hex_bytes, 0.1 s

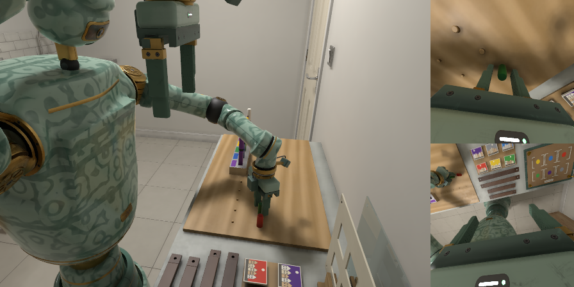R -57 113 397, 0 100 0, -20 0 -98, 110. L 139 552 693, 0 100 0, 33 0 -95, 38. Base. Camera 590, 0 43 90, 100 1 0

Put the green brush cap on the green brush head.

80080080080080080000080380680A800800800EAA800800800
